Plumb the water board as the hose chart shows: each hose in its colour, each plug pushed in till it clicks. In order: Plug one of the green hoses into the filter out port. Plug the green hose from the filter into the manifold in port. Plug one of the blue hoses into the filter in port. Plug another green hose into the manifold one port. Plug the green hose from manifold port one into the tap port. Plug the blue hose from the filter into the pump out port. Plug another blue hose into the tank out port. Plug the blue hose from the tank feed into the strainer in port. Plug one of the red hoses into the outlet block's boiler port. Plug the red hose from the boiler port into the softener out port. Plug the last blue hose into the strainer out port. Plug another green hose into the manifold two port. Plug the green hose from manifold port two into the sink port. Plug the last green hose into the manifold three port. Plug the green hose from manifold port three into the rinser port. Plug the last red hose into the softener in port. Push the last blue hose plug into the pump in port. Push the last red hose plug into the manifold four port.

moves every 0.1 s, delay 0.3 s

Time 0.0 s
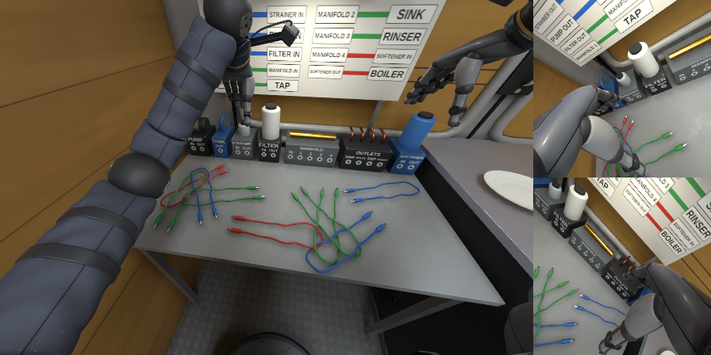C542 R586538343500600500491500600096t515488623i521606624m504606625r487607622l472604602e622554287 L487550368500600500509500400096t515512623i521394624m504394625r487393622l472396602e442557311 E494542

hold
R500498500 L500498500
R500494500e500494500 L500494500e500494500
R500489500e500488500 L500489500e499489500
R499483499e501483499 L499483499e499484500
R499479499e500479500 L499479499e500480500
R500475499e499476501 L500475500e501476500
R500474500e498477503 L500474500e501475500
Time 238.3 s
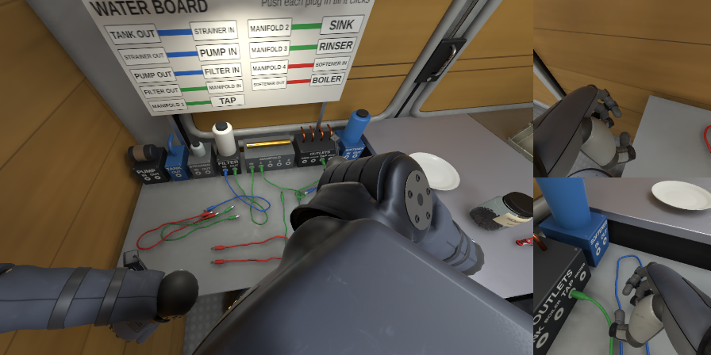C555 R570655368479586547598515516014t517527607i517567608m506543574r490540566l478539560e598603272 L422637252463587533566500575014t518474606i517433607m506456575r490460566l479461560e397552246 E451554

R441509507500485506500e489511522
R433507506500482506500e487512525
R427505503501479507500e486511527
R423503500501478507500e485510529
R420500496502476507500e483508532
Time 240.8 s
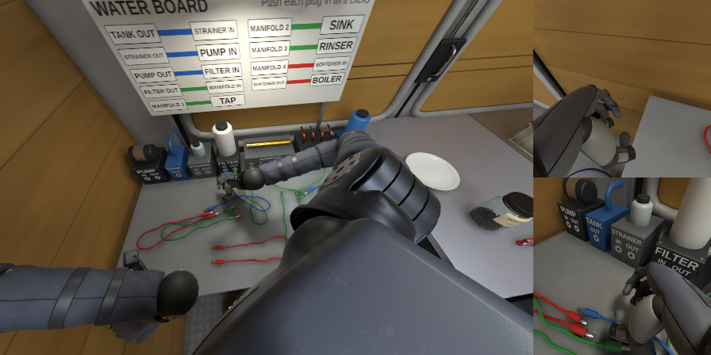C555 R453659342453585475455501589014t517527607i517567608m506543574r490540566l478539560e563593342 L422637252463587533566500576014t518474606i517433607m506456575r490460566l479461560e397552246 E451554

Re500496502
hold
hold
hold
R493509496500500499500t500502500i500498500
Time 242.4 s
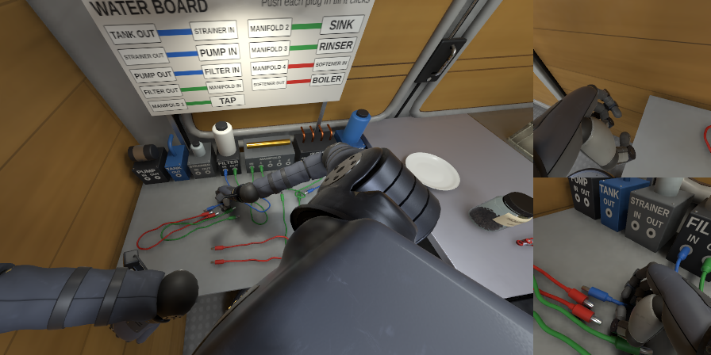C555 R449678338457587474450501586005t518532605i518561607m506543574r490540566l479539559e554603338 L422637252463587533566500575014t518474606i517433607m506456575r490460566l479461560e397552246 E451554

Rt500504501i501496501
Ri501495500
Rt499503500i500495500
Ri500495500
Rt499502500i500495500
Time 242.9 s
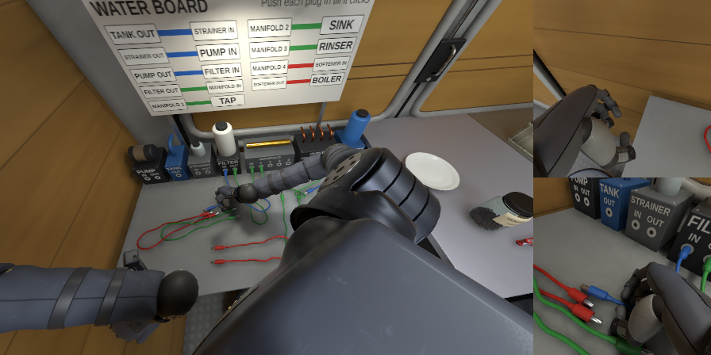C555 R449678338457587475450500586003t518534607i519559608m506543574r490540566l479539560e554603338 L422637252463587533566500576014t518474606i517433607m506456575r490460566l479461560e397552246 E451554

R501502500t499503500i500495500
Ri501495499
Rt499504499i501495498
Rt500504497
Rt501510494i502490493m500500497r500500497l500500498
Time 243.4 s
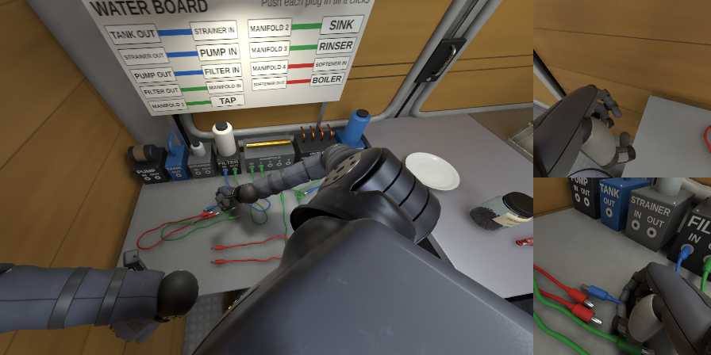C555 R449678338457587475450500586000t518536607i519554609m507543574r490540566l479539560e554603338 L422637252463587533566500575014t518474606i517433607m506456575r490460566l479461560e397552246 E451554

R501501500t501515491i503486490l501500497
R501489500t501516491i503485490m500500497r500500497
R500476499501501500500m500500497r500500497l501501497
R498468492501507500500t501512493i502489493m500500497r500500497e502492505
R497468484500513500500t500508496i501493496m500500497r500500497l500500498
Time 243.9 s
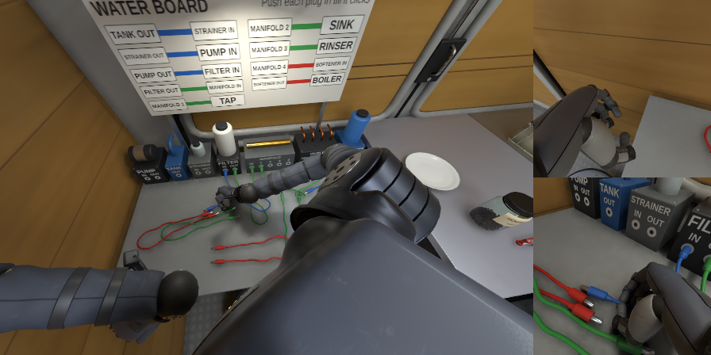C555 R449678338457587475450501587000t518537606i519552607m507543572r490540564l479539557e555602339 L422637252463587533566500575014t518474606i517433607m506456575r490460566l479461560e397552246 E451554

R496477478500518500500t500510495i501491495m500500497r500500497l500500498
R496489474500520500500t501511494i502490494m500500497l500500498
R496496473500521500500t501513493i502488492m500500497r500501497l500501498
R496498473500522500500t501515492i501487491m500500497l500501498e476532475
R496498474500522500500t501516491i502486490m500501498
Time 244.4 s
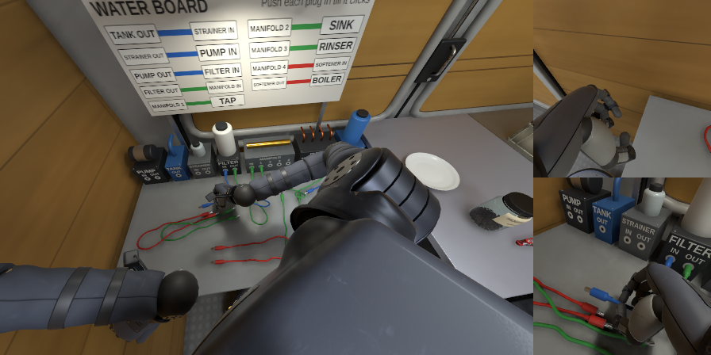C555 R448664333453587483466500594000t518537607i519552608m507543567r490540560l479540554e554603338 L422637252463587533566500576014t518474606i517433607m506456575r490460566l479461560e397552246 E451554

R495498475500522500500t502517490i503485489r499501499l500501499
R493499481500522500500m500501499
R492501487500522500500r500502499
R490502496500522500500t502515491i503486491e468515475
R488503504500521500500t501511494i502490494e468510479
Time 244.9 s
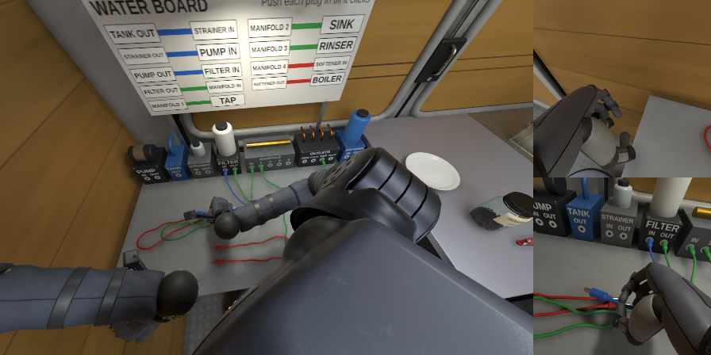C555 R446662320450587503506500600000t518537607i519552608m507544563r490541557l478541551e542620324 L422637252463587533566500575014t518474606i517433607m506456575r490460566l479461560e397552246 E451554

R486504510501521499500t501508496i502492496e468507481
R486504512501521499500e468506476
R486504513500521500500e470506472
R486504514500522500500t501510495i502491494
R486505515500521500500t501511494i502490493
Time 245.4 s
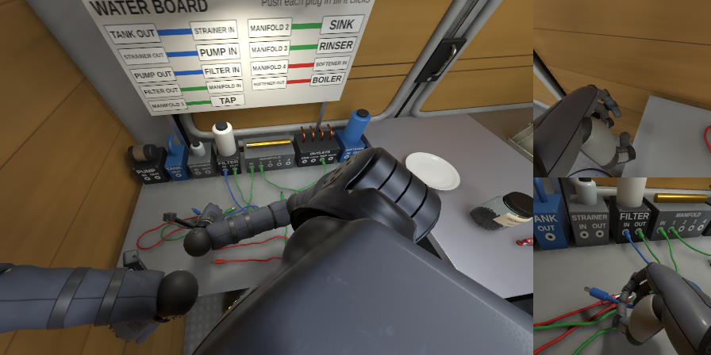C555 R439664320457587525549499587000t518537607i519552609m507545563r490543556l478542551e522628307 L422637252463587533566500576014t518474606i517433607m506456575r490460566l479461560e397552246 E451554

R485505516500520500500t501513493i502489492
R485509517500519500500t501511493i502490493e464489493
R485513518500517500500t501512493i502488492e464484503
R486516519500512500500t501514492i502487491e469482510
R488517519500508500500t502516491i503486490e474482512
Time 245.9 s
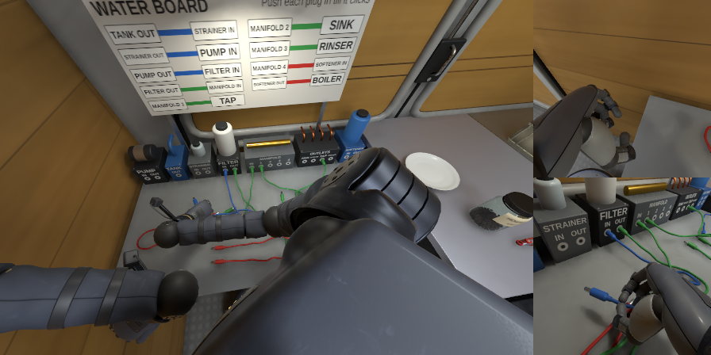C555 R432667329470587540580500561000t518537607i520552609m507545563r490543556l478542551e503626298 L422637252463587533566500576014t518474606i517433607m506456575r490460566l479461560e397552246 E451554

R491517517500506500500t502517490i503485489e478484509
R492515514500504501500e482486506
R495508508e490491504
R499505502
R500504500500500500500
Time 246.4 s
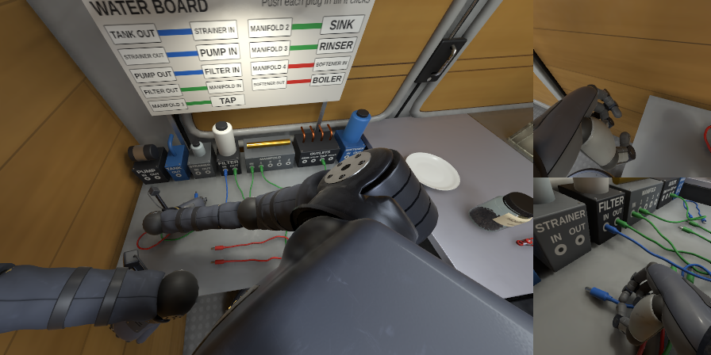C555 R425676340479587545590499544000t518537607i519552608m507545563r490543556l478542551e488616303 L422637252463587533566500575014t518474606i517433607m506456575r490460566l479461560e397552246 E451554

hold
hold
hold
hold
hold
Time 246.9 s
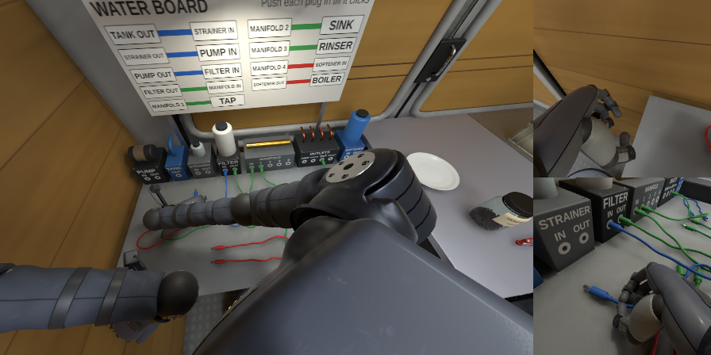C555 R424677341479587545590499543000t518538607i519552608m507545563r490543556l479542551e487615304 L422637252463587533566500576014t518474606i517433607m506456575r490460566l479461560e397552246 E451554

Rt501510493i502492493m500500502r499500502l500500501
Rt500495498i499509498m500499506r499499504l500499503
Rt499486499i498521499m500498507r500498508l500498507
Rt498481501i497522500m499499508r500499505l500498505
Rm499500506l500499504
